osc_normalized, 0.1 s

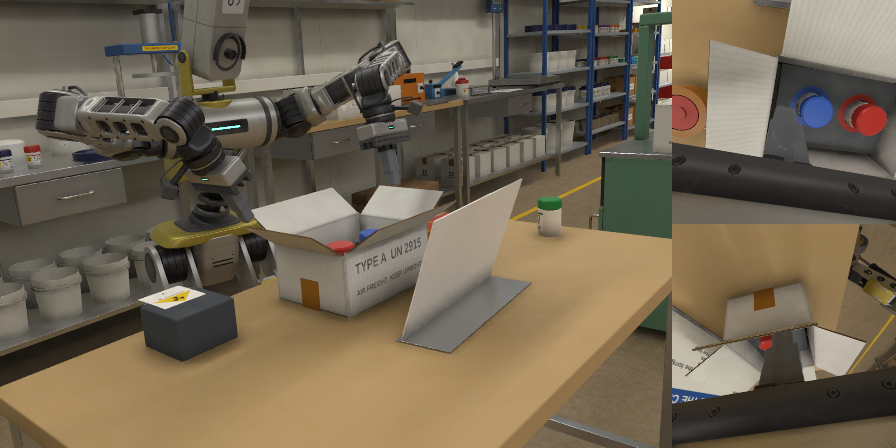R 520 -167 205, -12 52 -85, -97 -23 0, 0. L 502 190 210, 22 3 -97, 20 -98 1, 0. Base. Camera 1532 -648 455, -81 54 -24, 57 82 -7

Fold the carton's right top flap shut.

[0.000, 0.000, 0.000, 0.000, 0.000, 0.000, 1.00, -0.002, 0.135, 0.013, -0.023, 0.124, 0.013, 1.00, 0.000, 0.000, 0.000]
